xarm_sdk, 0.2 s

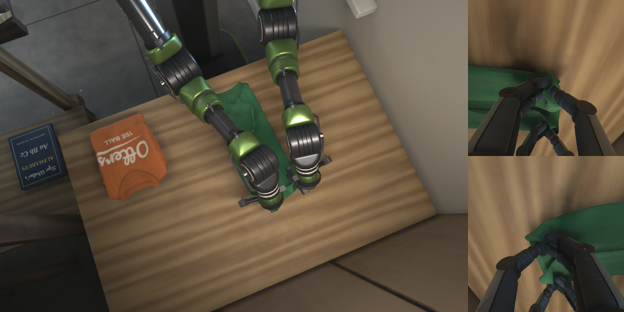R 748 -83 43, 3 6 -100, -100 5 -3, 0, tips 0 -7 145, 12 6 146, -12 6 147. L 741 20 41, 3 -5 -100, 100 -1 3, 0, tips 0 8 145, 12 -4 146, -12 -5 147. Base. Camera 754 -197 973, -18 8 -98, 44 90 0
right.set_servo_cartesian([748.2, -83.0, 43.1, -178.5, 3.3, -92.9])
right.set_gripper_position(0)
right.move_thumb(0.0, -6.5, 145.4)
right.move_index(11.5, 6.3, 145.9)
right.move_middle(-11.5, 6.2, 147.1)
left.set_servo_cartesian([741.0, 19.7, 41.2, 178.5, 3.1, 89.5])
left.set_gripper_position(0)
left.move_thumb(0.0, 7.6, 145.5)
left.move_index(11.5, -4.4, 146.1)
left.move_middle(-11.5, -5.2, 147.3)
base.move(0.0, 0.0, 0.0)

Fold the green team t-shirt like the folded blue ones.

right.set_servo_cartesian([735.1, -82.7, 66.3, -176.8, 3.6, -92.8])
right.set_gripper_position(1)
right.move_thumb(0.0, 18.0, 130.7)
right.move_index(11.5, -11.0, 137.3)
right.move_middle(-11.5, -14.1, 136.7)
left.set_servo_cartesian([728.8, 19.4, 63.4, 176.9, 3.3, 89.4])
left.move_thumb(0.0, -16.8, 131.5)
left.move_index(11.5, 13.1, 136.8)
left.move_middle(-11.5, 15.6, 136.8)
base.move(-0.1, 0.0, 0.0)
